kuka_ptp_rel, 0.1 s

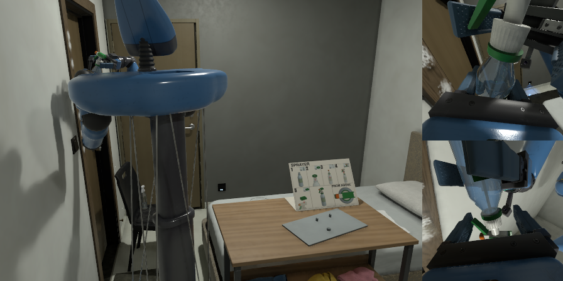R joints -3 75 78 101 -93 -50, 560 28 1720, -25 97 4, -89 -21 -40, 88. L joints -11 56 123 26 -89 156, 620 13 1646, 80 -59 -1, -55 -74 -40, 57. Torso joints 843. Base. Camera -1161 597 1735, 76 -59 -27, -62 -78 -2

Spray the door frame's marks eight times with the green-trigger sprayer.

L: PTP_REL {A1 -0.05, A2 0.01, A3 -0.01, A4 -0.05, A5 0.00, A6 -0.01}
L: GRIP(45.7)
